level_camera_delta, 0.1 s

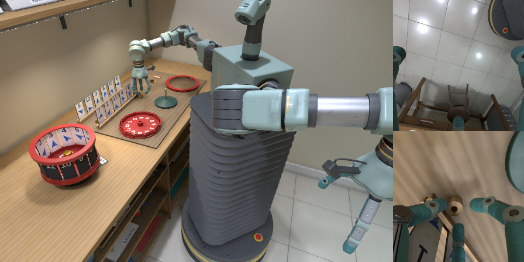R -294 702 1289, 0 100 0, 21 0 -98, 38, tips 0 -27 147, 23 13 146, -23 13 146. L 329 419 295, 0 100 0, -43 0 90, 142, tips 0 82 147, 71 -41 147, -71 -41 147. Base. Camera 759, 2 61 79, 100 -3 0

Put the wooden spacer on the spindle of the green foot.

R500521500500500500501t500500499i500500500m500500500 L500500500 B500500500
